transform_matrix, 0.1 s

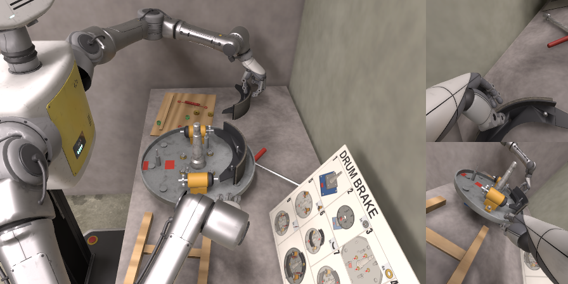R 485 -194 79, 0 1 -100, 17 99 1, 39, tips 31 105 101, 29 155 105, 5 166 110, -19 156 105. L 659 489 83, -17 6 -98, -92 34 18, 20, tips 16 -32 134, 26 -68 135, 7 -68 135, -11 -43 71. Base. Camera 434 -664 804, 4 76 -65, 100 -5 0
right matrix: -0.986 0.167 0.000 0.485 0.167 0.986 0.014 -0.194 0.002 0.013 -1.000 0.079; gripper: 0.039; thumb: 0.031 0.105 0.101; index: 0.029 0.155 0.105; middle: 0.005 0.166 0.110; ring: -0.019 0.156 0.105
left matrix: -0.344 -0.924 -0.166 0.659 -0.939 0.339 0.061 0.489 0.000 0.177 -0.984 0.083; gripper: 0.020; thumb: 0.016 -0.032 0.134; index: 0.026 -0.068 0.135; middle: 0.007 -0.068 0.135; ring: -0.011 -0.043 0.071
base: 0.000 0.000 0.000

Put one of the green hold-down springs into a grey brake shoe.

right matrix: -0.986 0.168 -0.001 0.485 0.168 0.986 0.011 -0.194 0.003 0.011 -1.000 0.079; middle: 0.005 0.165 0.112; ring: -0.019 0.156 0.106
left matrix: -0.344 -0.924 -0.165 0.659 -0.939 0.339 0.062 0.489 -0.001 0.176 -0.984 0.070; gripper: 0.019; thumb: 0.015 -0.032 0.134
